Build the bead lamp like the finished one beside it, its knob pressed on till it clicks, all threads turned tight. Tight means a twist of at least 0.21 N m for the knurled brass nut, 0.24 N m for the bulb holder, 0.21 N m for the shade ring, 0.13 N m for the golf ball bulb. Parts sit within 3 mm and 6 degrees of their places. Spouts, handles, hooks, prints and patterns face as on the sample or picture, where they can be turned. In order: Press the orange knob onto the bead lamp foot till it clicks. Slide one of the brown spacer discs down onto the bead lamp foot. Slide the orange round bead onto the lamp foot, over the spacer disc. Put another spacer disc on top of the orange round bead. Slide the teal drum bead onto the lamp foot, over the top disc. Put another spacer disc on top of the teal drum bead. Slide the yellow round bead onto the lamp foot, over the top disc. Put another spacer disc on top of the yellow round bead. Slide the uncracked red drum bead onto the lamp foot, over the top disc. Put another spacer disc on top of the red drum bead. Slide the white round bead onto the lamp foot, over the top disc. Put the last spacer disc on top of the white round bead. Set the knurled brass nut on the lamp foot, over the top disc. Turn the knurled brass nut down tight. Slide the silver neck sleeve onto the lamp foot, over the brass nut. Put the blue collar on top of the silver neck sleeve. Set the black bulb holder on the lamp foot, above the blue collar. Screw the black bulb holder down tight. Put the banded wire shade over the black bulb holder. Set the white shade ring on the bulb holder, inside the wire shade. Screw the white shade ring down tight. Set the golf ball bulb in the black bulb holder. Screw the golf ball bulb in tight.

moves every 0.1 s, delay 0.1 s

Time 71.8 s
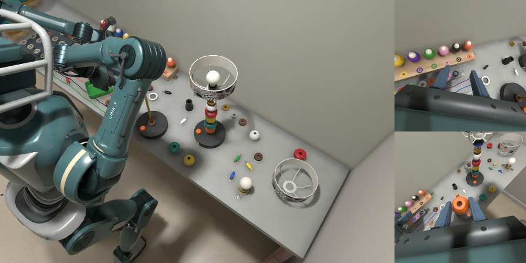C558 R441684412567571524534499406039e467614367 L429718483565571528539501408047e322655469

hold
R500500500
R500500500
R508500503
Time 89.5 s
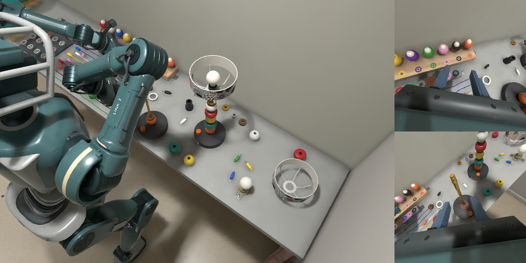C558 R440705413566571526536501407047e466627379 L429722483565571528539501408047e322659469

R500524500e500523502 L500523500e500523500
R500521500e500522500 L500521500e500521500
R500521500e500521500 L500521500e500521500
R500519500e500520499 L500519500e500520500
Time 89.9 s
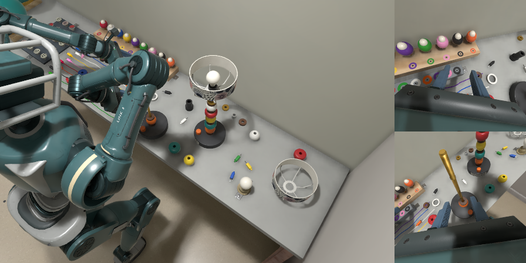C558 R440716413566571526536501407047e466637380 L429732483565571528539501408047e322669470

R500514500e501517496 L500514500e499516499
hold
R500500500
L500499500
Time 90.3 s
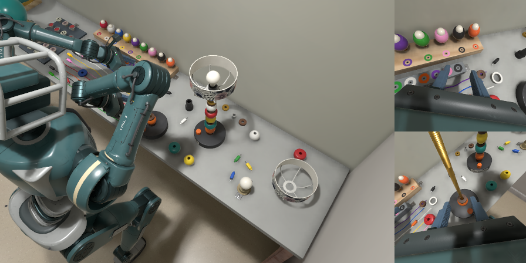C558 R440721413566571526536501407047e466643379 L429738483565571528539501408047e322675469

hold
hold
R503494492498500505506 L500497488500497501519
R506487482496500510500 L501494475499495502500
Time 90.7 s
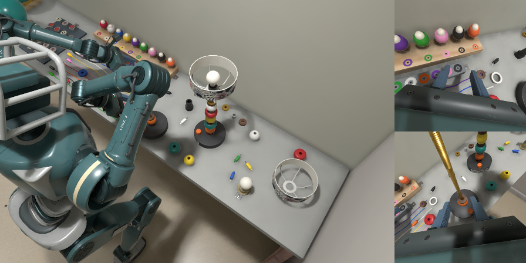C558 R440721413565571525536501407047e466643379 L429737483565571528539501408047e322675469

R509480474495500514500 L503490460498493504500
R509478470494500516500 L503489452497491505500e525484502
R510477468494500517500 L503488446497492506500e535480500
R512476467493499518500 L504488444497494506500e539478498
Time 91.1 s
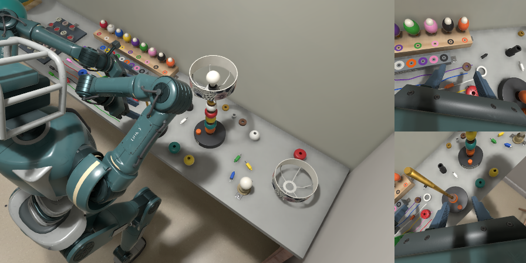C558 R443714404552583520536501407053e480642365 L430734468558575532548500412066e328672470

R517477465493498517500 L505490443497498505500e541479495
R523479464493497516500 L507491443497501505500
R531485464495495513500 L508493442497505505500
R538492466496493509500 L510493442497508505500
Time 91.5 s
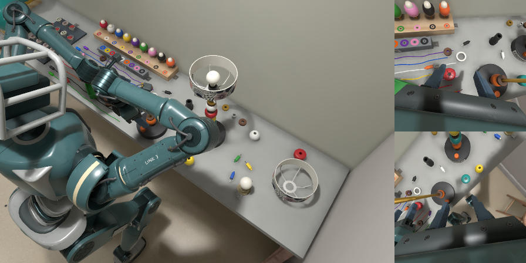C558 R452703388528595512539501408053e497648340 L433729441551581531551501414066e345663468

R544499471497491505500 L511495441497511504500e542486486
R547505475499490501500 L512496442498513504500e542487483
R550511479501489497500 L514498442498515503500e542491481
R551515483502488495500 L518499443499515502500
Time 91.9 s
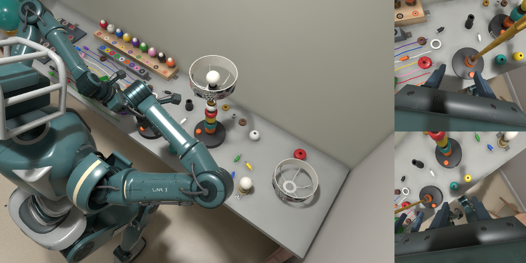C558 R471703376521597513550501414053e505665314 L437727417550585520536501407066e363657463

R551517487504488493500 L525502447500514499500
R551520490505488492500 L532507452500513496500
R551521494506487491500 L540512462501510492500e542513477
R551522498507487491500 L547516473501507489500e538516478
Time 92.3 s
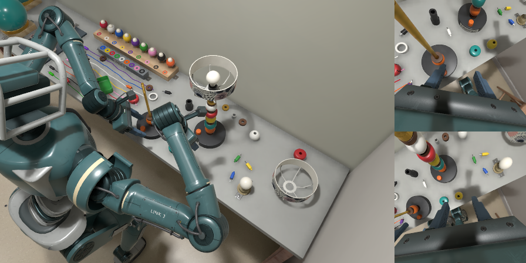C558 R492710371527594523565500424053e503681294 L449729395555583510517501402066e382657453

R552523502508486492500 L550521483502504486500e534522481
R550523508508485492500 L546523490502502486500e528526485
R548523515509485492500 L530523496501501490500e519524491
R546522522509484493500 L514521500
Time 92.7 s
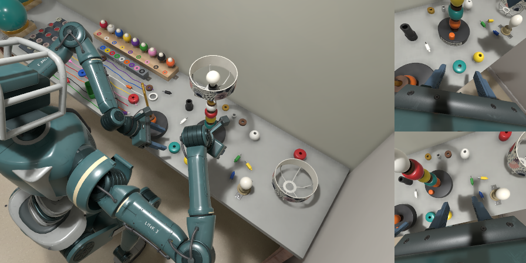C558 R513719373530587538579499439053e495691280 L468737388569572509512501401066e397666445

R543521530509484494500 L504513502
R538520538509485494500 L501505501
R532518544509485495500
R526516548508486496500
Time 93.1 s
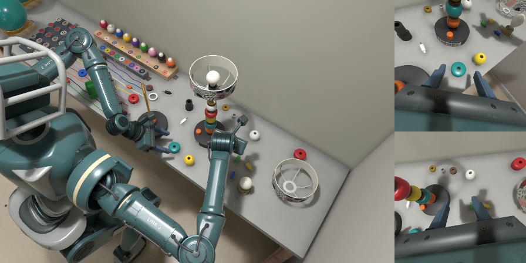C558 R529728386526580555591499458053e496691281 L470742388570571509512501401066e400671444

R521516552507487497500
R518515553506487498500e521491544
R516516551506488498500e518492544
R514516546506489498500e515497542
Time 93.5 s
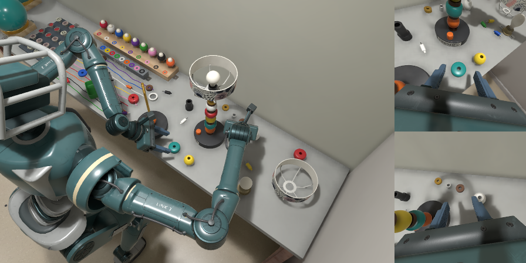C558 R538734406516574566597500477053e504688296 L470742388570571509512501401066e400670444

R509518531504493499500
R504518516
R501512506
hold
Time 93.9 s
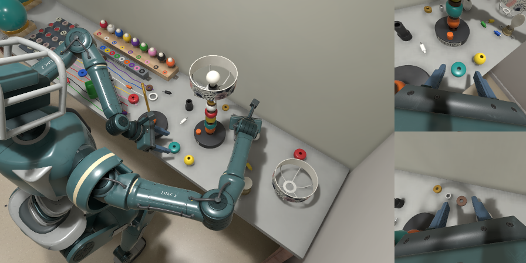C558 R541742417511571570599500485053e509688308 L470742388570571509512501401066e400671444

hold
hold
hold
L506508501
L511515502
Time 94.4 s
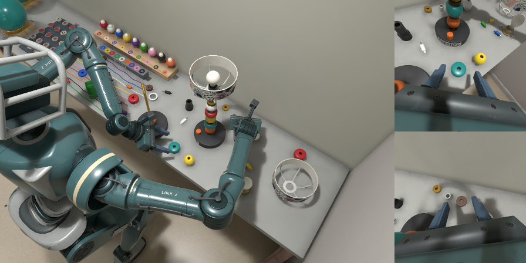C558 R541742417511571570599500485053e509688309 L470742388570570509512501401066e400671444

L513520503
L511520502
L508518501e506512496
L505514501e504508497
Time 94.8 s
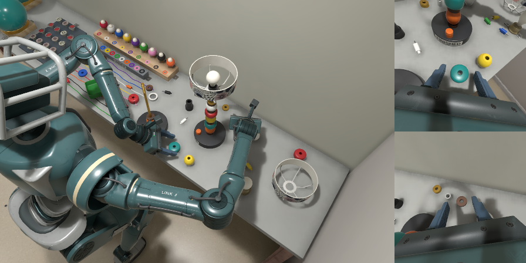C558 R540742417511571570599500485053e509688309 L475750389570571509512501401066e402677443

L502508500e502503498
hold
hold
L500500500500500500472
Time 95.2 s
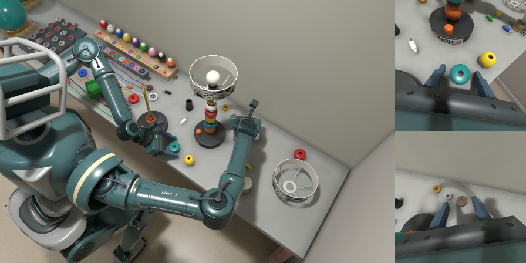C558 R540742417511571570599500485053e509689309 L476753389570570509512501401066e403679442

hold
hold
hold
hold
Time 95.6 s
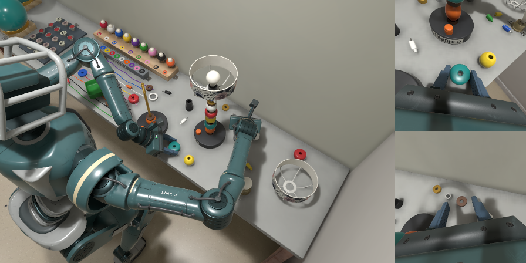C558 R540742417511571570599500485053e509689309 L476753389570570509512501401046e403679442

hold
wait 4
L500488500
L499474501
L491462502500501500500
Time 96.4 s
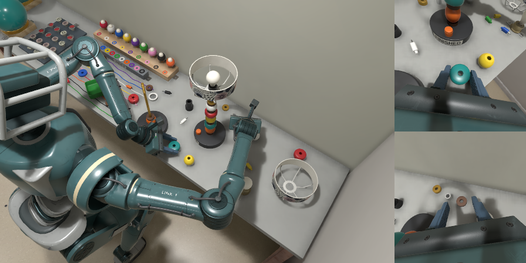C558 R541742417511571570599500485053e509689309 L476750389570570509512501401045e403678442

L482455503500502501500e480465510
L475453505500503502500e473461512
L471454506500503502500e468464515
L468455508499505502500e462468517
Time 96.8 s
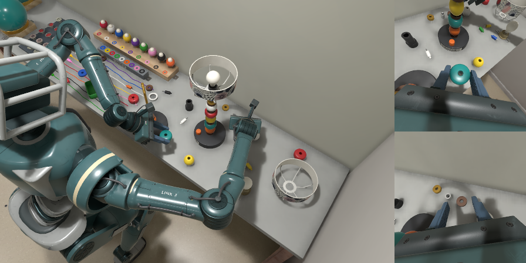C558 R540742417511571570599500485053e509688309 L469734391570571507509501400045e395664446

L467456510500507502500e455471520
L466457513500510501500e448476521
L466459516500512501500e442483522
L465460519500514501500e436492523
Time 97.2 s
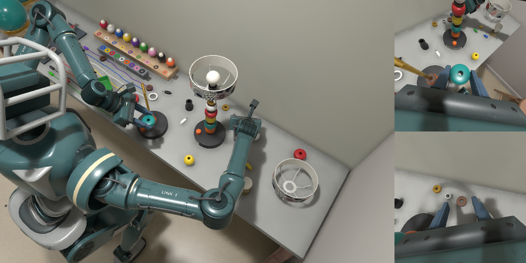C558 R541742417511571570599500485053e509688309 L454713395569573499497501400045e377653454

L466463521500515500500e434503523
L470462525500516499500e436512521
L476461529500515499500
L488463533499512499500
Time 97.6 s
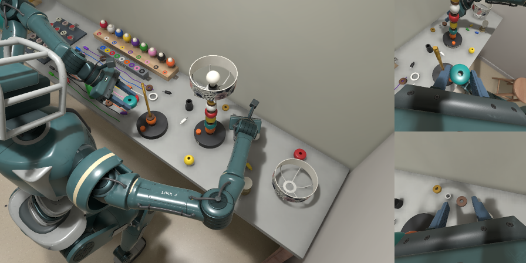C558 R540742417511571570599500485053e509688309 L440696405567572484476501403045e350652463

L499468535499508498500
L506476530
L508484521499501499500
L506492510
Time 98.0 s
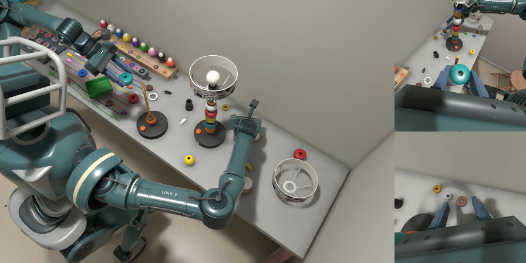C558 R540742417511571570599500485053e509688309 L440684418567571477467501406045e338659467

hold
L500500500
hold
L502500500
L510500497
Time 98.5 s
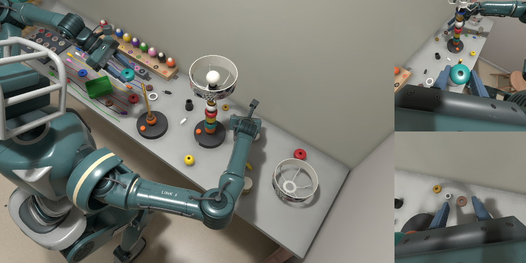C558 R540742417511571570599500485053e509688309 L441683419567570477467500406045e339660467

L519501494
L525502491
L526502491
L518504494
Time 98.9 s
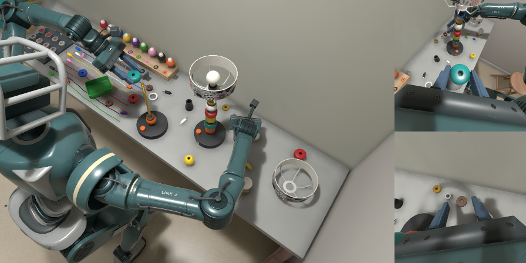C558 R541742417511571570599500485053e509688309 L447684417567571477467500406045e346658466

L508508498e506498498
L502510500
L500508500
hold
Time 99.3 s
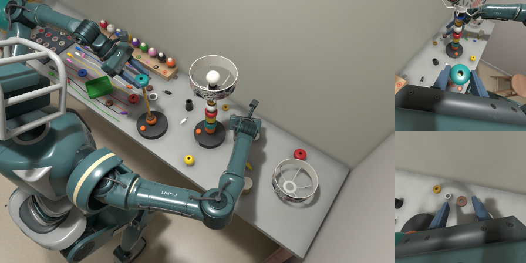C558 R540742417511571570599500485053e509689309 L452686416567570477467500406045e350658465

hold
L500500500
hold
R500501501 L500502500
R501508506 L500511500
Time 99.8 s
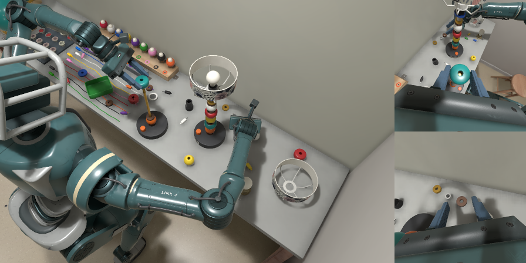C558 R541742417511571570599500485053e509688309 L452688416567570477467500406045e350658466

R502516512 L500523500
R502521514 L500536500
R502520512 L500545500
R502518508 L500551500
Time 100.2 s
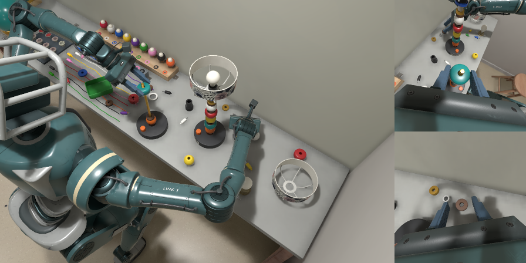C558 R541749422511571570599500485053e510690314 L452699416567570477467500406045e351661467

R501515505500500500472 L500553500e505519506
R500509503 L500552500e507520505
L500550500e508523505
R500502499500500500500 L500542500e506521505
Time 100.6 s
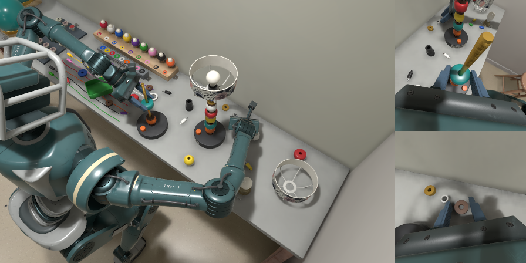C558 R541754424511571570599500485036e510692317 L452721416567570477467500406045e353670470

L500532500
L500522500
L500515500500500500516
L500508501
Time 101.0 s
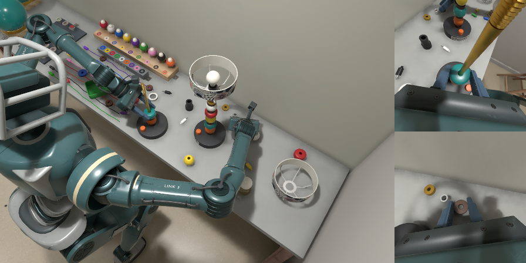C558 R541754424511570570599500485031e510692317 L452733415567570476467500406045e355678471

hold
hold
L500500500
hold
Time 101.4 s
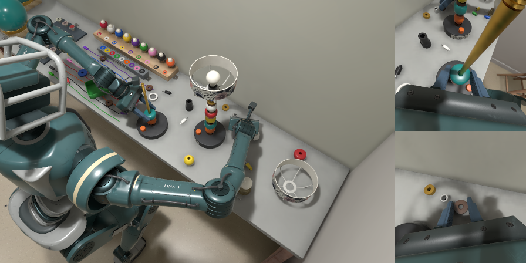C558 R541754424511570570599500485031e510692317 L452735416567570476466500406045e356679471

hold
hold
hold
hold
R501488500 L489496504
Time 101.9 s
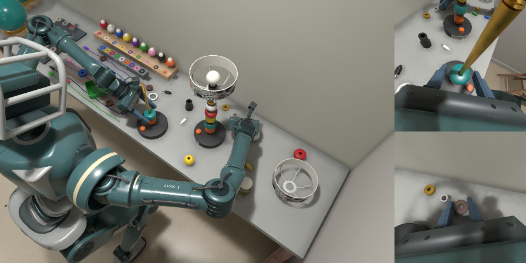C558 R541754424511570570599500485031e510692317 L452735416567570476466500406061e356679471

R500475497 L477491509
R497465485499501500500 L464486515e455489502
R495464470499502500500 L460485522501501500492e446490499
R494465459499503500500 L470491535501502500500e448496497
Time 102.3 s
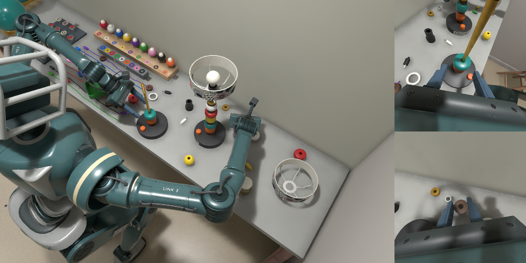C558 R541743420512571569599500484031e510689313 L442730420567570477467500406061e345677472

R493467455498504501500 L486501547500503500500e462506497
R493469454498504501500 L498508555500503500500
R492469453498504501500 L503510557500503500500
R489469454498505501500 L505511556500503500500
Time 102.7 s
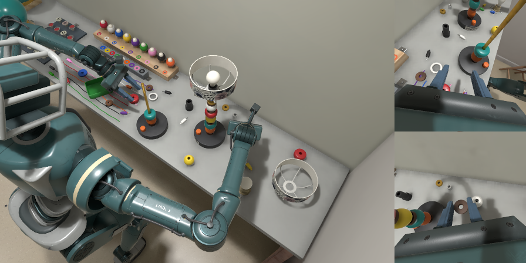C558 R539729401516572567598499478031e504688295 L436731440566570475463501407053e328679471

R486468456498506501500 L506511556500504500500
R479467461497507501500 L505512553501504500500
R473465467497508501500 L505514548501503500500
R466464476498510501500 L503518531
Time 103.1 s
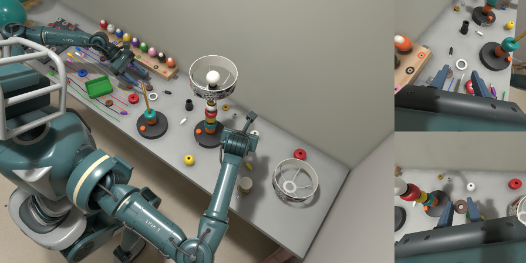C558 R532715383522574563595499468031e495692280 L438736463565570471459501409053e328687472

R461465484498512501500 L501519514
R457468493498513501500 L500513503
R455471502498513501500
R453473510498512501500
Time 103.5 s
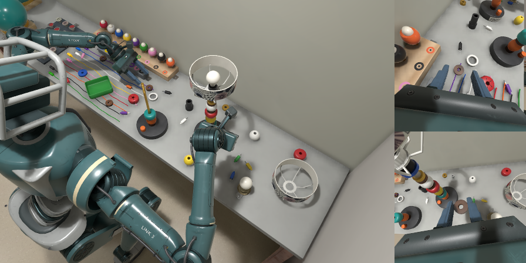C558 R516701377532576557588499452031e492693277 L439742469565570471458501409053e330692473

R452475515498512501500
R453478519499512501500e523464545
R453480523499512501500e521456551
R453482524499512501500e514449557
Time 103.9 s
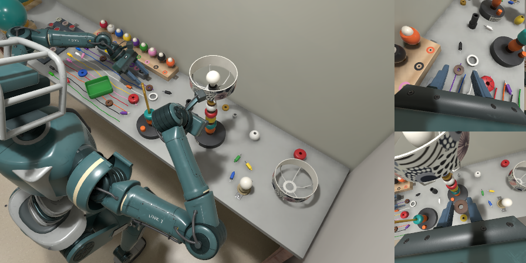C558 R496691383541577549578499437031e501683290 L439742469565571471458501409053e330692473

R453484525499512501500e506447562 L500500500500501500500
R453484525500513501500
R454484526501513501500e485446560
R453485526501512501500e470440552
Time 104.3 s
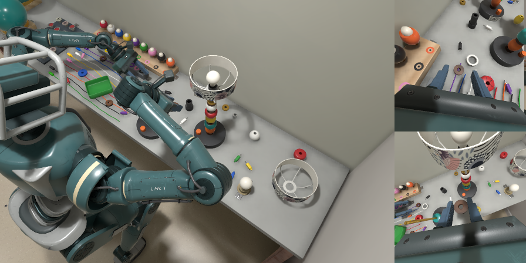C558 R476685393548578541566500425031e504661315 L439742469564571471457501410053e330692473

R453486526500512500500e460441546
R453489526501513499500e455450547
R454493528502513498500e448456544
R458500528502513496500e446465543
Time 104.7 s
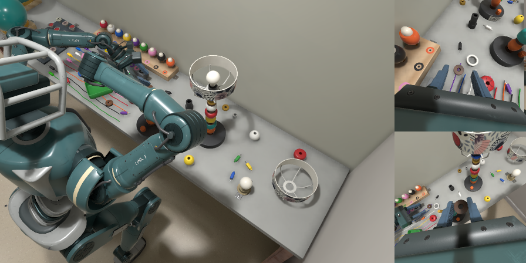C558 R457680404555577532551500414031e489637337 L439742469564571471457501410053e330692473

R463508526503512495500e449478542
R474513521503509494500
R485513514502505494500
R494508506501502497500
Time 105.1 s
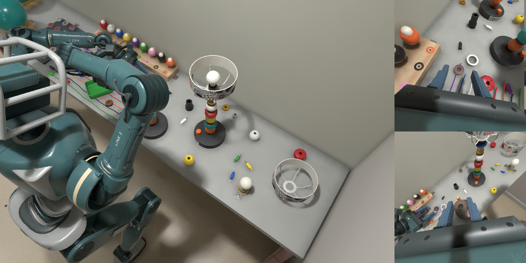C558 R443684413565572525536500407031e468627354 L439742469564571471457501410053e330692473

R498504502501501499500
hold
R500500500
R502499500
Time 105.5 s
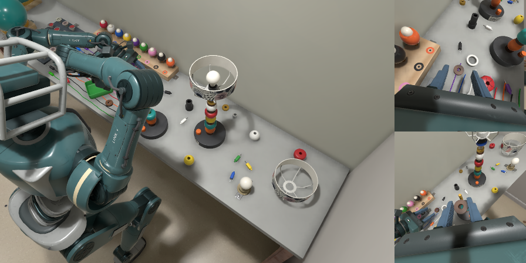C558 R442685414567570525535500406031e465627357 L439742469564571471457501410053e330692473

R509500503
R516501506
R520502507
R519502506
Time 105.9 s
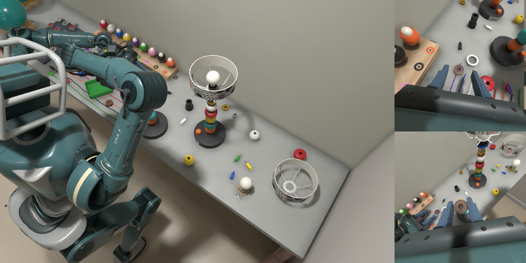C558 R447685416567570525535500406031e467627357 L439742469564571471457501410053e330692473

R512505504
R505508502
R500508500
R500507500
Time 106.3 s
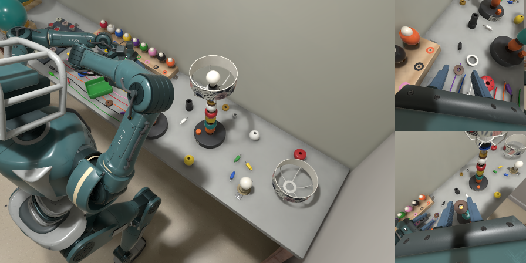C558 R451688418567570525535500406031e470629356 L439742469564571471457501410053e330692473

R500505500
R500502500
hold
hold
hold
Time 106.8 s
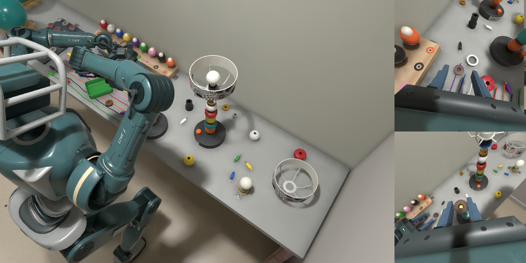C558 R451689417567570525535500406031e470630357 L439742469564571471457501410053e330692473

R500512500
R500527500
R500542500
R500551500
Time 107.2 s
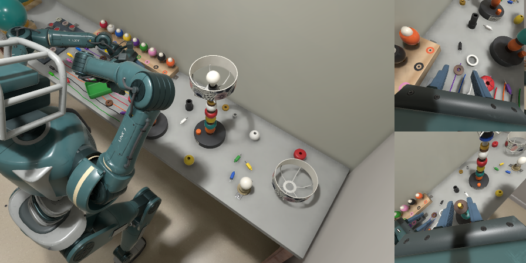C558 R451697417567570525535500406031e471631359 L439742469564571471457501410053e330692473

R500556500e497516527
R499556500e495517529
R499549500
R499538500
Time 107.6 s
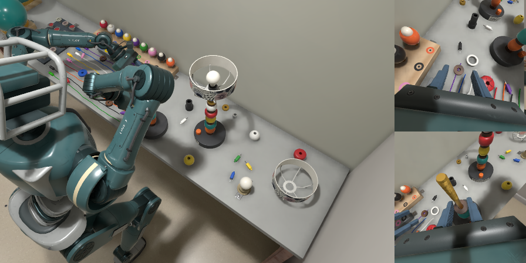C558 R450720417566571525535500406031e469638370 L439742469564571471457501410053e330692473

R500527499
R500518500500500500516
R500509500
hold
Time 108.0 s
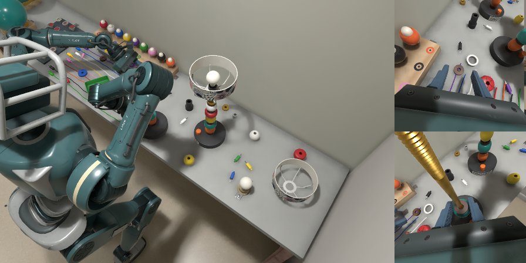C558 R450730417566571525535500406041e468643378 L439742469564571471457501410053e330692473

hold
hold
hold
R490496496
R479491492 L500500498500500500508
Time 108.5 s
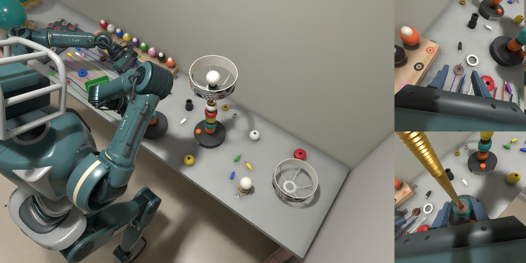C558 R450730417566571525535500406047e468644378 L439742469564571471457501410053e330692473

R471482485500502502500 L496497489500501501500
R471476479499505504519e494493497 L493494477501502502500e494489499
R486471474498510506500e504485482 L489491462501503503500e492484498
R503469472498514509500 L487490452502503503500
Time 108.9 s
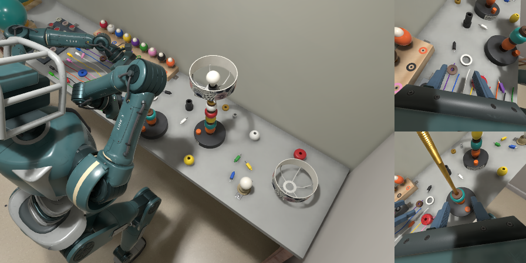C558 R439722409564573521531500405054e464641378 L437740462563572470456501410061e329690472

R515468471498516510500 L487490446502503503500
R520469472498517511500 L489491444501504503500
R522471474499517511500e524487450 L492494443500504503500
R522471475500516511500e521488447 L494495442500504502500
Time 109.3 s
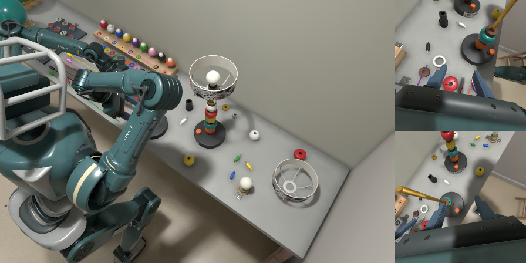C558 R446709398556582505508501400066e475636363 L432736440558575469451501413061e327683472

R523471475500516510500e523498450 L496496442500503500500
R526472476500516510500 L499497443500503500500
R530471476501517510500 L504498443
R532470475502516509500 L509498443499500500500
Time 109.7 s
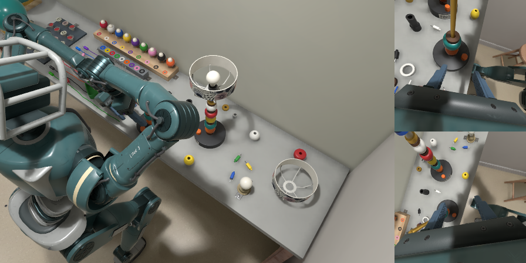C558 R456697388543590493484501401066e485634341 L431735415556576467447501415061e335677472

R535471476502515508500 L518499447499498499500e559497495
R539472477502515508500 L528500451498495499500e566502490
R543474478502513506500 L538500458498492498500e568508484
R545477480502511505500e508518467 L545500465498490498500e564512479
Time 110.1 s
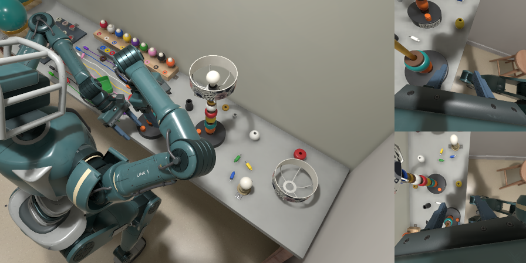C558 R472684378530595488462501408066e493642322 L440735394558575468451501413061e359675470

R547479483502509503500e500508469 L550499472499488498500e559513475
R550482485501507502500e493500473 L552500477499487498500e553513472
R553486488500504500500e492497480 L555501482499486498500e548511469
R555490491499501498500e495498488 L555502486499486498500e542510468
